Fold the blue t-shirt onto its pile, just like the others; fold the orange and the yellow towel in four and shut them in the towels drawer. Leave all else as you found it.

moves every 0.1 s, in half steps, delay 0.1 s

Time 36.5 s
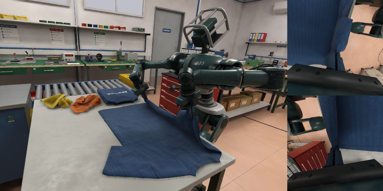C519 R509605536543587525425550456003e495549597 L561582422530594517581466547003e617524393

R515500511 L513500511e514494499 B509501500
R515500511 L513500513 B510501500
R515500513 L515500513 B510501500
R515500513 L517500511 B510501500
R517498513 L517498513 B510501500
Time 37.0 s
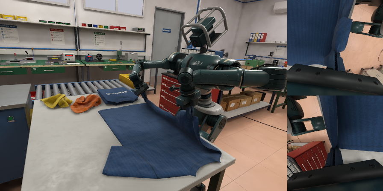C519 R509605536543587525425550456003e492549597 L561582422530594517581466548003e616524390

R517498513 L517500513 B511501500
R517500513 L517500513 B511501500
R517500513 L517500513 B511501500
R517500513 L517500513 B510501500
R517500513 L517500513 B510501500
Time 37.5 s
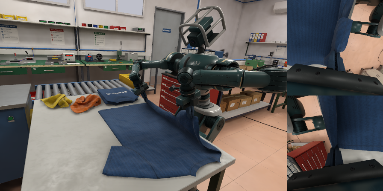C519 R509605537543587525425550456003e489549597 L561582422530594517581466548003e615525387

R515500513 L515500511 B510501500
R515500511 L515500511 B510501500
R515500511 L515500511 B509501500
R513500511 L513498511 B508501500
R512500509 L512498509 B508501499
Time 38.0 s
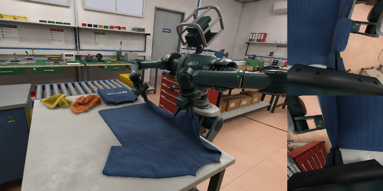C519 R509605537543587526425550456003e487548597 L561582422530594517581466548003e613525383

R512500507e502492506 L512500509 B507501500
R510500507 L510500507 B506501500
R508498506 L510500507 B505501500
R508500506 L508500504 B504500500
R506500504 L504500504 B503500500
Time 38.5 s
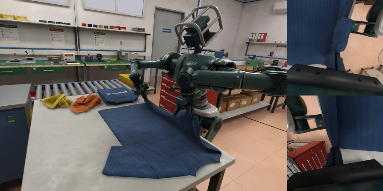C519 R509605536543587526425550456003e485547597 L561582422530594517581466547003e612526381

B502500500
L502500502
R502500500 B501500500
R502500502 L502500500
R502500502 L502500502 B502500500
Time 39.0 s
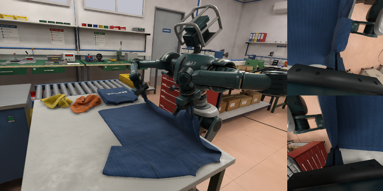C519 R509605537543587526425550456003e485547597 L561582422530594517581466548003e612526381

R504500502 L504500502
R506500504 L506500502 B503501500
R506500504 L506500504 B503501500
R506500504 L506500504 B504501500
R506500506 L506500504 B505500500
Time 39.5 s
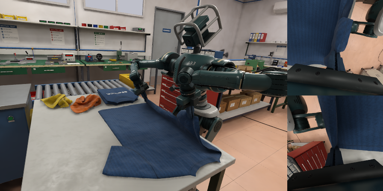C519 R509605537543587526425550456003e484547597 L561582422530594517581466547003e612526380

R508500506 L508500506 B505500500
R508500504 L508500506 B505500500
R510500507 L510500507 B505501500
R508500506 L510500507 B505501500
R508500506 L508500506 B505501500
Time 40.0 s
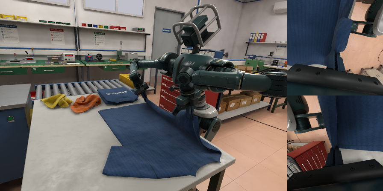C519 R509605537543587526425550456003e483547597 L561582422530594517581466548003e611526378

R508500506 L508498506 B505500500
R498500500 L498500500
hold
R500500500
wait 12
R498502498 L492506496502500498500
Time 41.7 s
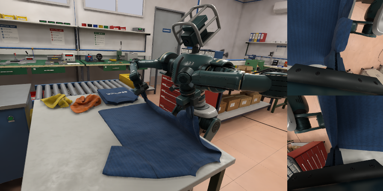C519 R509605537543587526425550456003e483547597 L561582422530594517581466547003e611526378

R496504498500500498500 L485514489502500496500
R494504496502500496500 L477524485504500494500
R494506496502500496500 L471530482504500492500
R494508496502500496500 L469534480505500490500
R494508496502500496500 L469534480505500490500
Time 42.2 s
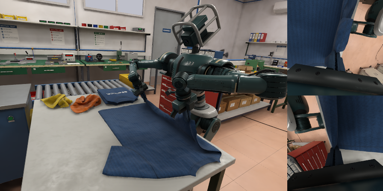C519 R508606536544586526426552457003e482548596 L556587419533592520580461547003e605528377

R492508496502500496500 L471534482504500492500
R492508496 L471536484504500492500
R494508496502500498500 L473538484504500492500
R494508496502500496500 L475540485504500492500
R494510498 L477540487504500492500
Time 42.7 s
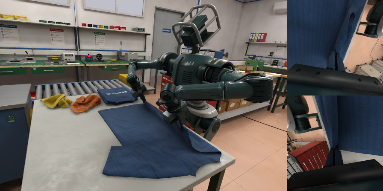C519 R506608535547584527427554457003e481549593 L549595415540588523576453545003e595531378

R492510498 L479542487506500492500e462512506
R494510496502500498500 L479544489506500492500
R494510496502500496500 L481542489504500492500
R496508498 L484536491502500494500
R496506500 L490526493502500496500
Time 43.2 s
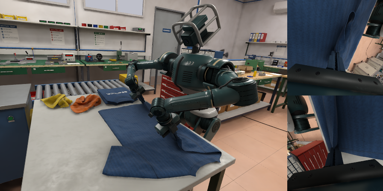C519 R504611534549582529429557458003e480550591 L543608411548583528572445542003e584535379

R498504500 L496514498
L498504500500500498500
hold
hold
hold
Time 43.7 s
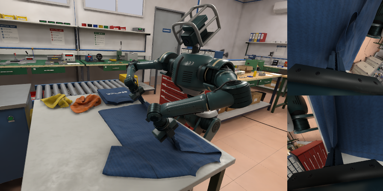C519 R504611534549582529429557458003e480551591 L541611410550582529571443542003e581538380

hold
R494500498 L494500496 B498500500
R490500493 L490500493 B495500500
R488500491 L488498493 B492500500
R490500493 L490498493 B492500500
R492500498 L492500496
L496502500
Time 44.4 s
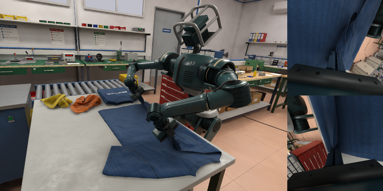C519 R504612533549582529429557458003e481551591 L541611410549582529571443542003e582538382

R496500504 L496502506 B500503500
R495500510 L495500510 B500505500
R493500514 L493498514 B500508500
R489500517 L489500517 B500510500
R487500521502500498500 L487500519 B500512500
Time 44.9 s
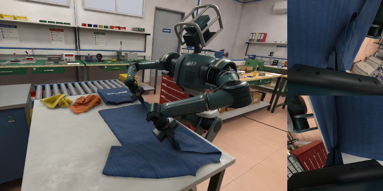C519 R504611534549582529429557458003e483550591 L541611410549582529571443542003e582538381

R487500523 L489500521 B500513500
R487500525 L487500525 B500515500
R484500527 L484500527 B500515500
R485500525 L484500527 B500515500
R485500525 L485500525 B500515500
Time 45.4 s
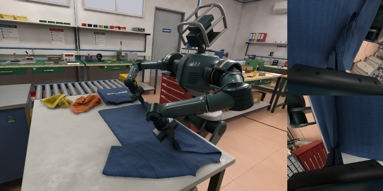C519 R504611534550582529429558459003e490549589 L541611410550582529571443542003e581539376

R487500525 L485500525 B500515500
R489500521 L487500521 B500513500
R489500519 L489500519 B500511500
R489500517 L491500516 B500509500
R491500512 L493500512 B500507500
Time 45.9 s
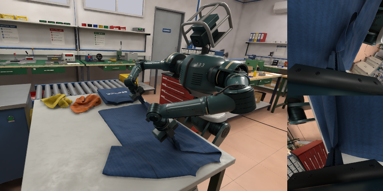C519 R504612533550582529429558459003e496547587 L541611410550582529571443542003e580539372

R496500508 L496500508 B500505500
hold
hold
hold
L500500500
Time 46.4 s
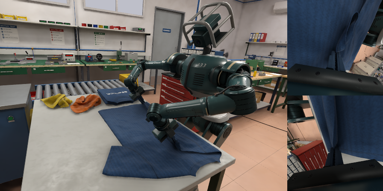C519 R504611533550582529429558459003e498547587 L541611410549582529571443542003e580540371

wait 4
R496500498 L498500498
R490502495 L494502498
R486504493 L490504495
R484504491 L488504493
R484504491 L490504493
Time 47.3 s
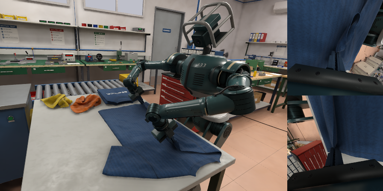C519 R502612533550582529429558459003e497547586 L540611409550582529571443542003e579540371

R488504493 L492504496
R494502498
hold
hold
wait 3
R500498500500500500510 L500498500500500500510
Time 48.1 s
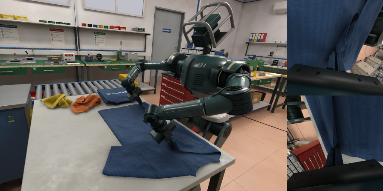C519 R500612531550582529429558459003e496548584 L538612409550582529571443542003e578541372

R498498498500500500517 L500496500500500500517
R496496498 L498494498
R494492496498500502518 L494492496500500502518
R488490491494500508500 L486490493498500508500
R481490487491500514512 L481490489493500514512
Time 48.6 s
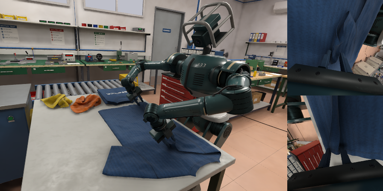C519 R499611530549583528429556458033e496548584 L537611408548583529571444542033e578540372

R475488485491500518500 L475488485489500517500
R469486482491500518503 L471484482489500517503
R469484482491500516500 L469484482491500516500
R471482482491500514500 L471482482491500514500
R473478482491500514500 L471480484491500514500
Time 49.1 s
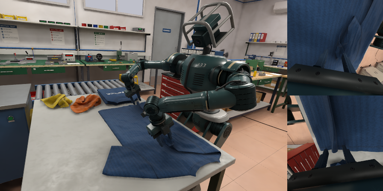C519 R492607526536591521421541454044e496546585 L530607404536591521579458546044e579536371

R473476484491500514505 L473478484493500514505
R473474484491500514500 L473476484493500514500
R475474485493500512500 L475474485493500512500
R479476487495500510500 L481478489493500510500
R484482491496500508500 L486484491496500508500
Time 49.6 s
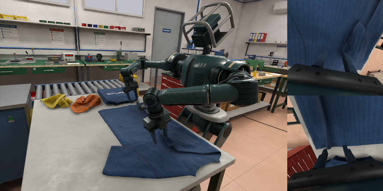C519 R485601522525596514417528451049e496544585 L523600400525596515583471548049e580532371

L494490496
R498498500
hold
hold
R508500502 L512502505
R516500507 L523502511
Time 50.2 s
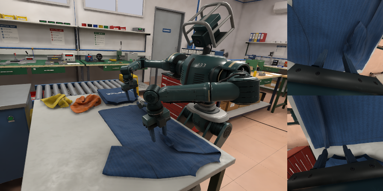C519 R483599521522597513417526451049e496543585 L522599399522597514583474549049e580531371

R525500511 L537502518
R533500516 L547502523e531488488
R537500518 L551502525e531492488
R537500518 L551502527e533494488
R537502518 L549506527500500500500e529500490
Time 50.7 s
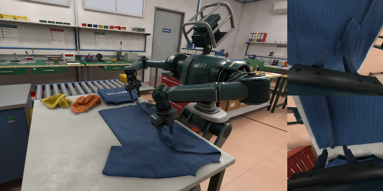C519 R490599525522597513417525451049e500542589 L532599404522597513583474549049e587529368

R537504520 L549508525
R537502520 L547508525
R537504520 L547508525
R539506522 L547510527
R543510526 L548514529
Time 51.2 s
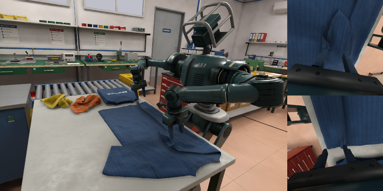C519 R500600530522597513417525451049e505541596 L545601410522597513583475549049e595530365

R545520527 L548520529
R541530524 L545528527
R525538515 L525536515
R506540504 L504540502
R486530493 L483530489e482504505
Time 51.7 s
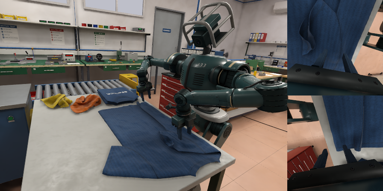C519 R510606536522597513417525451049e512539601 L556608417522597513583475549049e599533364

R475516485 L467516480e480500505
R469506480 L455504475e480500505
R465502478 L452502471
R461502478e473506474 L448500469
R461502478e473500474 L450500471
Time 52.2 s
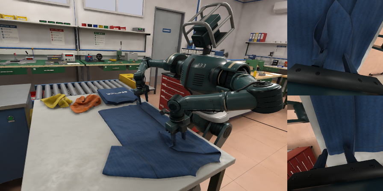C519 R505611533522597513417526451049e507543597 L549612413522597513583474549049e594535365

R463500478e476504473 L452500471
R465500478 L452500471498500500500
R465500480 L451500473
R465500480 L453500473
R471500482 L463500478
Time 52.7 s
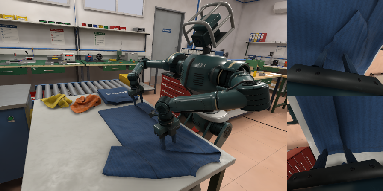C519 R494611526522597513417526451049e501544590 L534612404523597513583474549049e586535368

R479500487 L473500484
R488500493 L486500491
hold
hold
hold
hold
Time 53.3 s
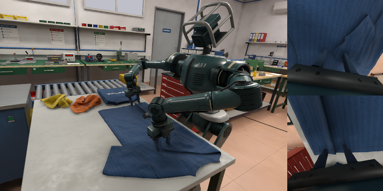C519 R489611523522597513417526451049e498545587 L528612401522597513583474549049e582536370

hold
R488492495500500502500 L490490495500506504500
R477482489498500504500 L479478489500514508500
R463470480498498506500 L467466482497522512500
R455464475496498508500 L459460478497528514500
R451466473495500510500 L457462476497530516500
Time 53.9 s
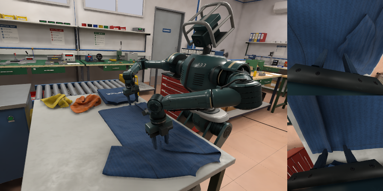C519 R485607521520597512416523450049e497544586 L524608398518598510589479541049e582534370

R453472473495500510500 L457468476497530516500
R455484475495500510500 L457478476495530514500
R457492476496500508500 L457490476493532512500
R459498478496500506500 L459498478491532510500
R459500478498500504500 L459500478492532508500
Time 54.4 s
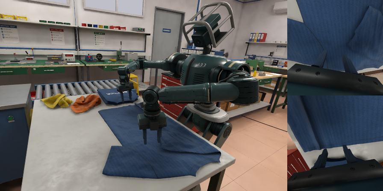C519 R474601515512599508415515450049e493544580 L514601392508600504598491517049e579531371

R459502478498500504500 L461502478490532507500
R461502478498500504500 L461502478490532507500
R463502478498500504500 L461502478490532507500
R463502478498500504500e486498471 L461500478490532507500
R463502478498500504500e486494471 L461502478490532507500
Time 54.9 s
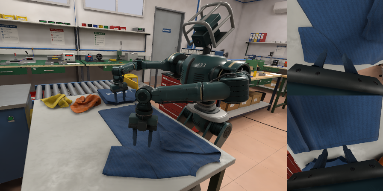C519 R462601508509599505414510449049e489545573 L502601386500600493599499485049e574532375

R463502480 L461502478490532507500e483500511
R465504480498500504500 L463504478490532507500e487500509
R465504480 L463502480492532508500e487498509
R467504480498500504500 L463506480490532507500e492506508
R467506482498500504500 L463504480490532507500e490508507
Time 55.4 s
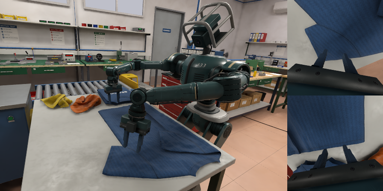C519 R452602503506600504414507449049e486545566 L492602380490598486590503456049e570532377

R469508482498500504500 L465508480490532507500
R471508482498500504500 L465508478490534507500
R471508482498500504500 L465510480492532508500
R471510482500500504500 L465510480492532508500
R473512484500500504500 L467512480490532507500
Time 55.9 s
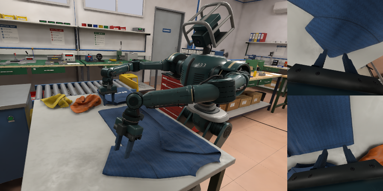C519 R444603498503600502414503449049e484545559 L482604374478596481572503430049e567535379

R477512485498500504500 L469514482490532507500
R481510489498500504500 L475510487492526506500
R486508493 L483508489494518504500
R492506498 L490504493
R498502498 L496502498498502502500
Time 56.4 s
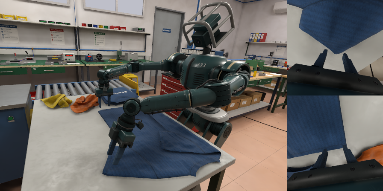C519 R438606494500600501414501449049e483547554 L475607370468593481552500414049e565539381

hold
hold
R500506500 L500506500502500500500
R500514502 L500512498
R498522502498500500500 L502522498
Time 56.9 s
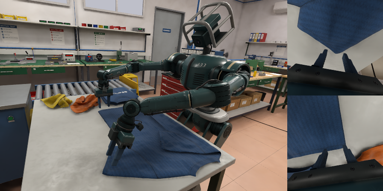C519 R437607494500600501414500449049e483547554 L474607370467593481551500414049e565539381

R498524502 L502526498
R498522502 L502524498
R498518500 L500516498
L500510498
hold
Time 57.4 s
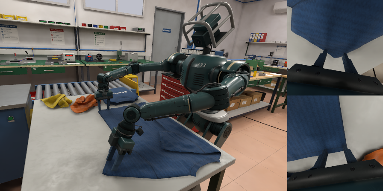C519 R437612494500600500414500449049e483549553 L474613369467593481551500414049e564542382

L500500500
hold
R500500500
R500504500 L498502500
R500506500 L498504500
R500508500 L498506500
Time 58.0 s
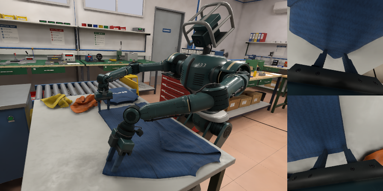C519 R437613494500600500414500449049e483549553 L474613369467593481551500414049e564542382

R500508500 L498506498
R500508500 L498506498
R500508500 L498506498
R500508500 L498504498
R500510500 L498506500
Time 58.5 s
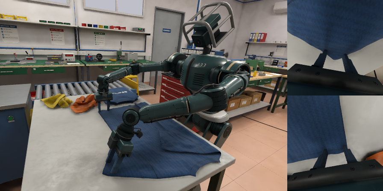C519 R437615494500600500414500449049e483550553 L474615369467593481551500414049e563544383

L498506500
L498506500
L498508500
hold
L498508500
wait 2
R500508500500500500497 L498508500502502498497
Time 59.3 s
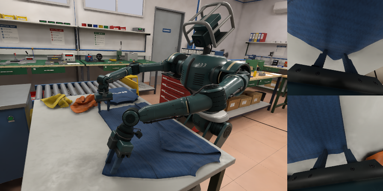C519 R437615494500600500414500449049e483550553 L473615368467593481551500414049e563544383

R502508502
R504510502500500500496 L500508500500500500494
R504508502
R504508504500500500495 L500508500500500500496
R506510504
